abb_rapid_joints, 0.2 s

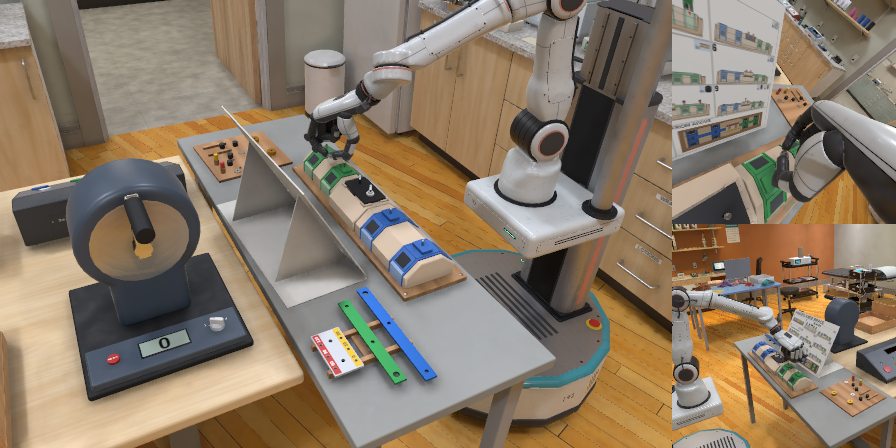R joints 9 0 117 -52 47 56, 583 -162 101, 2 -1 -100, 62 -79 3, 2, tips 24 50 154, 26 83 156, 9 63 92, -14 61 82, -31 59 74. Torso joints 321. Base. Camera 1107 1013 825, -34 -73 -59, -91 41 2
MoveAbsJ [9.2,-0.3,116.6,-52.1,47.0,56.3], vmax, fine, tool0;
g_MoveTo 1.8;
Set_thumb [24.5,50.0,154.3];
Set_index [25.7,83.3,156.0];
Set_middle [9.1,62.9,92.0];
Set_ring [-14.1,60.5,81.6];
Set_little [-30.7,58.7,74.3];
Set_torso [320.6];
Set_base [0.0,0.0,0.0];

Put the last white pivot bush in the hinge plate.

MoveAbsJ [5.1,-4.2,119.2,-50.5,47.9,53.8], vmax, fine, tool0;
g_MoveTo 0.0;
Set_thumb [25.1,52.1,153.5];
Set_index [26.1,80.4,154.8];
Set_middle [9.0,62.5,92.5];
Set_ring [-14.2,60.9,81.3];
Set_little [-30.3,58.6,74.3];
Set_base [0.1,0.0,0.0];
